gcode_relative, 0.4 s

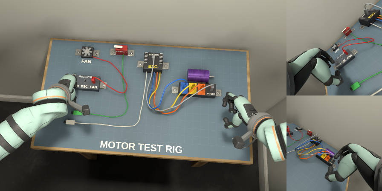R 568 -198 160, 4 40 -92, 100 4 6, 16, tips 14 19 91, 14 59 92, 5 36 62. L 637 230 89, -4 -2 -100, -100 -5 4, 15, tips 14 -20 91, 14 -58 92, 5 -37 62. Base. Camera 343 9 979, 31 1 -95, 3 -100 -1

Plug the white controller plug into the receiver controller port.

T1 G91 G1 X0.2 Y-0.3 Z-0.2 A0.0 B0.0 C0.0 S16.6
T2 G91 G1 X-45.9 Y14.8 Z-12.6 A26.7 B1.7 C7.8 S14.7
